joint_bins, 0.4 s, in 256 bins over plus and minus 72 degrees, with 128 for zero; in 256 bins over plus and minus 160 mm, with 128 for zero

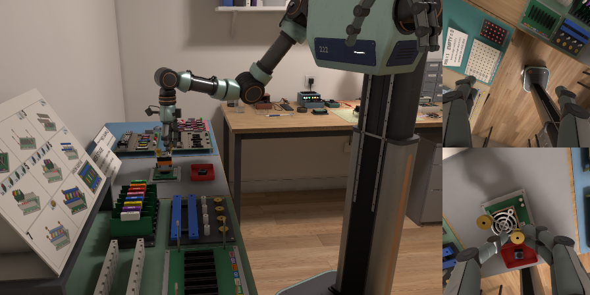R joints 22 22 83 21 -105 126, 525 -383 110, 1 0 -100, -62 -78 -1, 26, tips 0 -22 146, 12 21 147, -12 21 147. L joints -2 146 113 -36 69 -77, 411 362 495, 0 0 -100, 0 -100 0, 126, tips 0 75 145, 12 -74 147, -12 -74 147. Torso joints 806. Base. Camera 948 782 526, -45 -83 -33, -88 48 0

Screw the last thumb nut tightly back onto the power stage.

127 128 129 128 128 43 53 128 128 128 128 128 128 128 128 128 128 128 128 128 128 128 255 128 128 128 128 128 128 128 128 128 128 128 128 128
